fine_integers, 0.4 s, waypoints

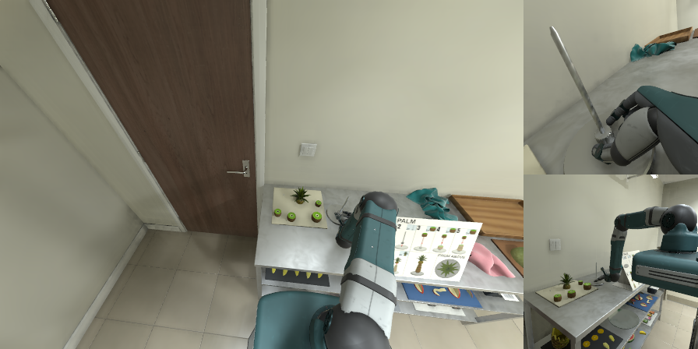R 644 -222 29, 83 25 -50, 29 -96 1, 23, tips 15 20 124, 16 72 126, 7 44 72. Base. Camera 22 182 918, 71 8 -70, 11 -99 0
64409,-22244,2927,-25765,-3875,-14853,2253,1522,2045,12435,1583,7242,12568,651,4354,7168,0,0,0

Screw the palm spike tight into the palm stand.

64651,-22230,3150,-27827,-7470,-9569,2245,1548,2057,12437,1505,7238,12567,650,4369,7393,15,0,0
